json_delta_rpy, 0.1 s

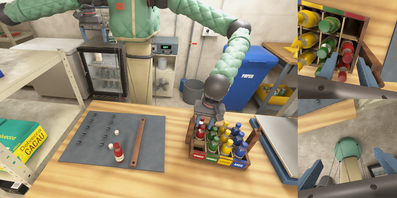R 488 -95 398, 0 0 -100, 0 -100 0, 110. L 807 520 146, 0 0 -100, -7 -100 0, 42. Base. Camera 1276 360 643, -77 -14 -62, -18 98 -1

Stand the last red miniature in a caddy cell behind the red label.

{"left": {"position": {"x": 0.1, "y": -0.9, "z": 22.4}}}
